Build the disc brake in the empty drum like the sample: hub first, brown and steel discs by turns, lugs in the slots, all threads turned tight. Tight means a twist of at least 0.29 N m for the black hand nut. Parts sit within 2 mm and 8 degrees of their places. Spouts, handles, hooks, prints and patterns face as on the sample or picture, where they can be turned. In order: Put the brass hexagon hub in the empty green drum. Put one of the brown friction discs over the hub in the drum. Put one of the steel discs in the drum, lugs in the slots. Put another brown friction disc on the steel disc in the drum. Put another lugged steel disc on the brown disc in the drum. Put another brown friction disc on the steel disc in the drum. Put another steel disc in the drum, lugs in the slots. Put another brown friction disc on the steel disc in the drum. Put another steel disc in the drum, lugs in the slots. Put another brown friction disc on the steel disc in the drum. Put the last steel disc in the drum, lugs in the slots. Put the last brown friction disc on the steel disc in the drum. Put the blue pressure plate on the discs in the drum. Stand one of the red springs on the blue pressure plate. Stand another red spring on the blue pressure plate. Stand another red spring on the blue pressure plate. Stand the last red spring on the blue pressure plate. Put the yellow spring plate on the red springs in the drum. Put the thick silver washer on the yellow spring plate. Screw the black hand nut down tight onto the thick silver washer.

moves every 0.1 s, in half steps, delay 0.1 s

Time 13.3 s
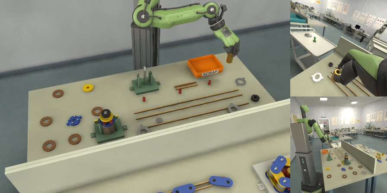C546 R597687497523597508556493417008t515531624i515564625m507545563r490542556e497648510

hold
B500500497
B499500490
B498500480
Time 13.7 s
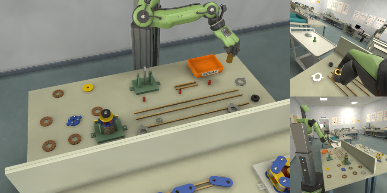C546 R597688497523597508555493417008t515531624i515564625m507545563r490542556e497648511

R496498500 B496500470
B495500460
R496500500 B494500451
B494500444
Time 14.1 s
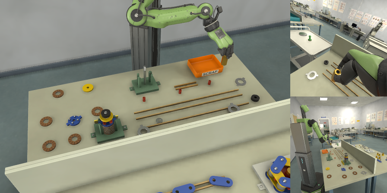C546 R588688492524597506549493413008t515531624i515564625m507545563r490542556e489648513

B493500437
R500498500 B492501431
B491501425
B491501420
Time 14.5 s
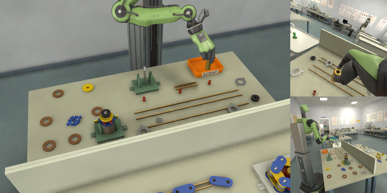C546 R566688484525597502533493406008t515531624i515564625m507545563r490542556e473648522

B491501417
B490501415
B490501414
B490501414
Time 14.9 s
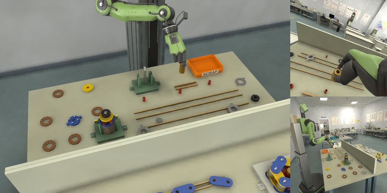C546 R536688480525597496510493401008t515531624i515564625m507545563r490542556e454648539

R498496502 B491501415
B491501417
B491501420
B491501425
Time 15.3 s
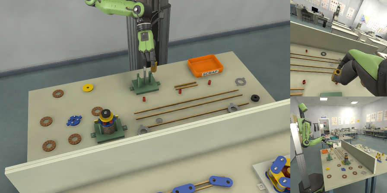C546 R504688483523597490486493401008t515531624i515564625m507545563r490542556e438648560

B492501431
R502498500 B493501437
B493501444
B494500452
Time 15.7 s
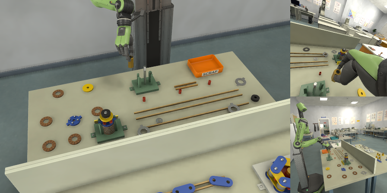C546 R479688492520597486466493406008t515531624i515564625m507545563r490542556e430648580

R502500500 B496500461
B497500470
B498500479
B499500489
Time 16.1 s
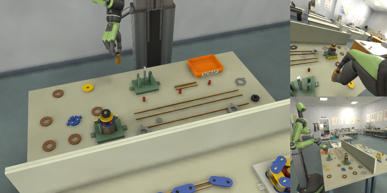C546 R465688499519597483455493411008t515531624i515564625m507545563r490542556e428648593

R504498500t503518494i503480493r500501499
hold
hold
hold
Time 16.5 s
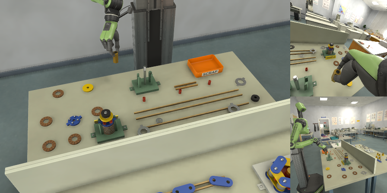C546 R464688500518597483454493412008t516531624i515564625m507545563r490543555e428648595

hold
R522502498502496500500
R546504494504490500500
R577504488504484498500
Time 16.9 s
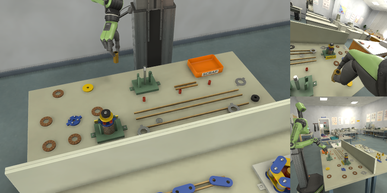C546 R465688500518597484455494411008t516531624i515564625m507545563r490543555e430650594

R595502485504480496500
R601498484501478494500
R593492485501478494500
R573492489500482496500
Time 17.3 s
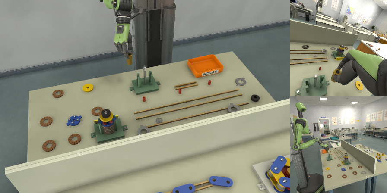C546 R482689497522597488466497406008t516531624i515564625m507545563r490543555e452661593

R552492493500488498500
R528494497500494498500
hold
hold
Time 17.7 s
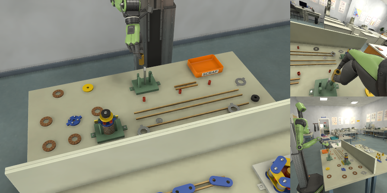C546 R493687495525596491475498403008t516531624i515564625m507545563r490543555e465665591

Rt501518494
hold
hold
hold
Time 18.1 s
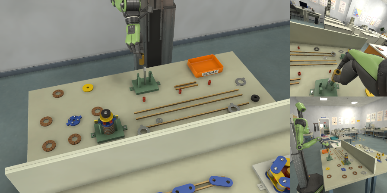C546 R494687495526596491475498403008t515531624i515564625m507545563r490543555e465665591

B500500503
B500500511
B500500517
B500500514
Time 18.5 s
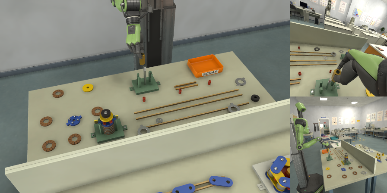C546 R495687495526596491476498403008t515531624i515564625m507545563r490543555e466665590

hold
hold
hold
R490498503500502500500 B500500500
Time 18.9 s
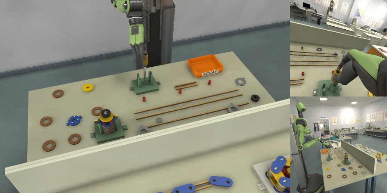C546 R498687495526596492479498402008t515531624i515564625m507545563r490543555e466665589

R482500504498504500500
R480500506498506500500
R482500506
R490498503
